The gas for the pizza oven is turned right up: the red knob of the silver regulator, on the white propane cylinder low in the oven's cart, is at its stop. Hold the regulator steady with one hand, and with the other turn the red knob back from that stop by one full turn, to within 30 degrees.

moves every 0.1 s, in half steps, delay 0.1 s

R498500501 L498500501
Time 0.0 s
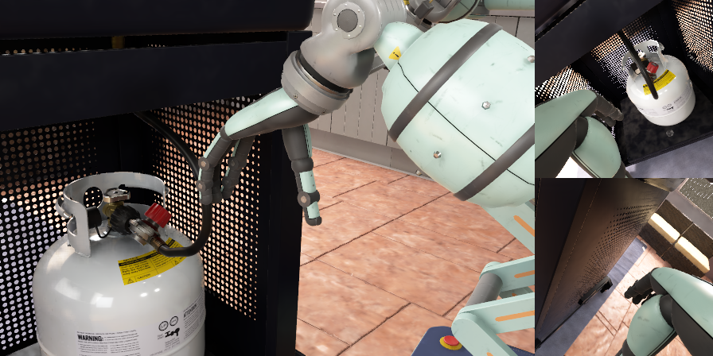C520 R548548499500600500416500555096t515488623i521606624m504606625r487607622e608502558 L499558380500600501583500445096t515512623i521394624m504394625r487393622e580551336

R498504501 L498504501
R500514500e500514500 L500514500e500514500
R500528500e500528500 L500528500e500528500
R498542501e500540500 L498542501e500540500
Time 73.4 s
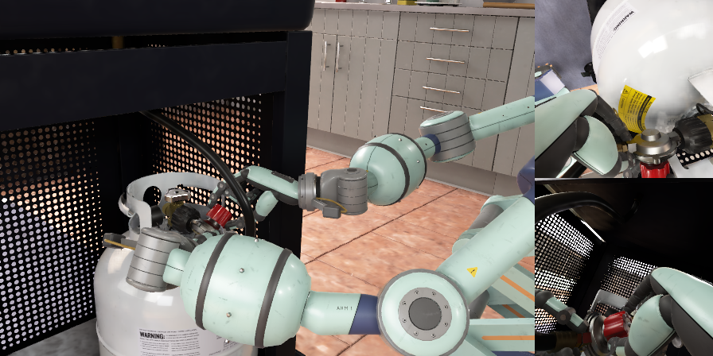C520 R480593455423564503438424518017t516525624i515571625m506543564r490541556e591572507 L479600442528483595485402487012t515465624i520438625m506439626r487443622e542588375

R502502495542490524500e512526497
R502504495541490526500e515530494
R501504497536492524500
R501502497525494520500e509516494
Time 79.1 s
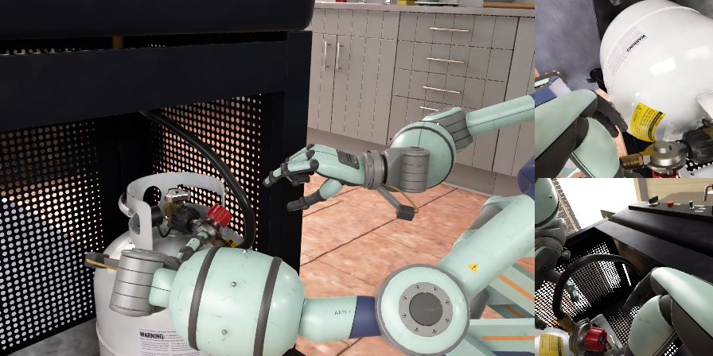C520 R509581451420557517441428463036t515512624i515581625m506544574r490540566e597572529 L476603430529484594487402487059t515490624i521416625m504416625r487417622e541585370

R569494530e525502546 L520496438500512537500
R563494539 L524494426501516545500
R561494544 L528492420499518550500
R560496547 L530492425499516550500
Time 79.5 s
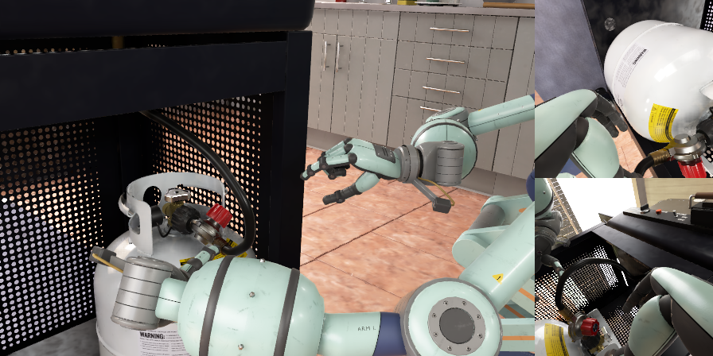C520 R524580458420557517441428463036t515512624i515581625m506544574r490540566e604574539 L481602416541494591515402487059t515490624i521416625m504416625r487417622e548584358

R557494550e539498553 L532490435499516550500
R557494550e540492555 L536488446500516552500
R557496550e543494554 L541484462498516553500
R554496547e546496548 L546482479497514551500
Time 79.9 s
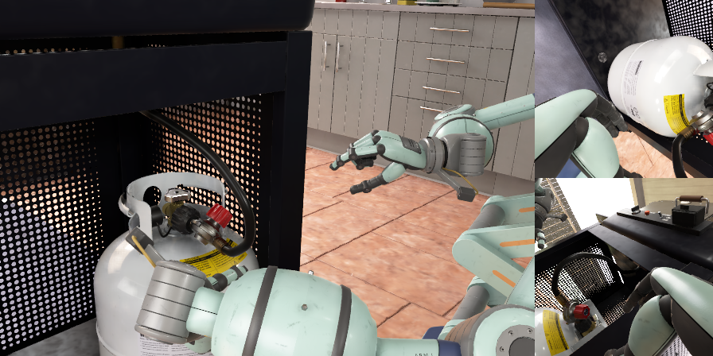C520 R537579468420557517441428463036t515512624i515581625m506544574r490540566e613573551 L489601402550513586550415484059t515490624i521416625m504416625r487417622e560585346

R541496537 L552480500497514551500
R528498525 L556476516497512551500
R513500512 L560474532497510551500
L564472545497510551500
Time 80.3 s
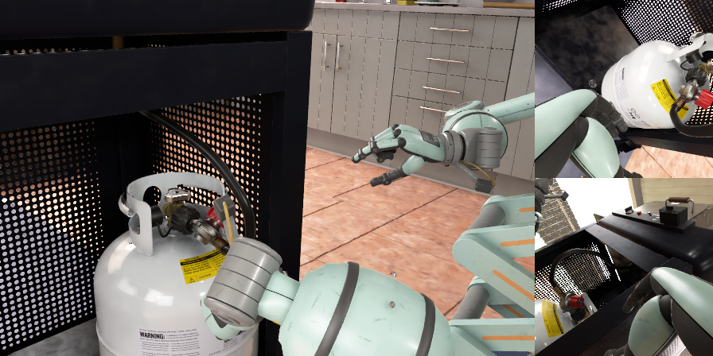C520 R545578475420557517441428463036t515512624i515581625m506544574r490540566e619573557 L502596403546538580580444481059t515490624i521416625m504416625r487417622e575592342

R498500501 L566470555495510552500
L562468561495508552500
L549468567497508551500
L534470568497510551500
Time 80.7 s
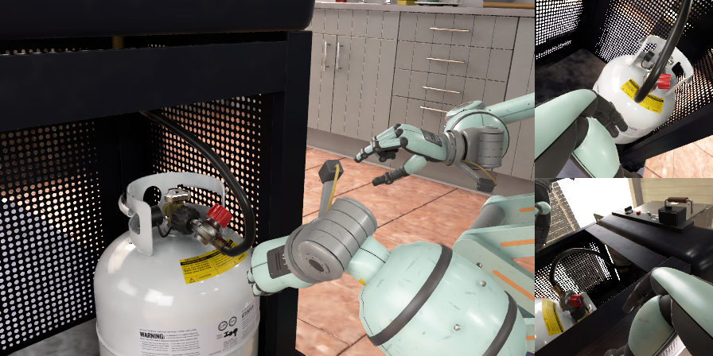C520 R545578475420557517441428464036t515512624i515581625m506544574r490540566e619573557 L514591414534555576594473478059t515490624i521416625m504416625r487417622e587599345

L523472566495512552500
L515472563495512552500
L503474559495512552500
L490474556495510552500
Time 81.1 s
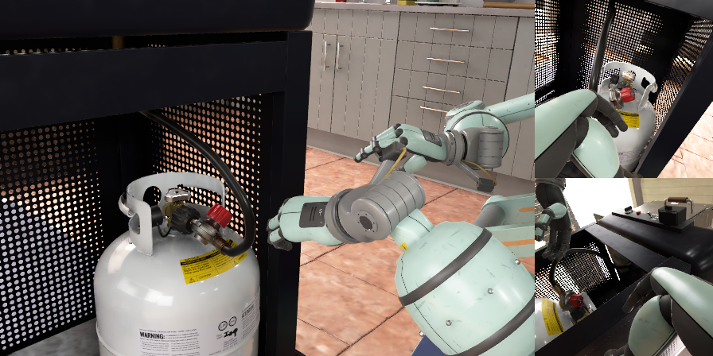C520 R545578475420557517441428464036t515512624i515581625m506544574r490540566e619573557 L518585428515568572595510470059t515490624i521416625m504416625r487417622e588603349

L480476551495512552500e483516528
L474478547493512552500
L468478548493512552500
L463480547493512552500
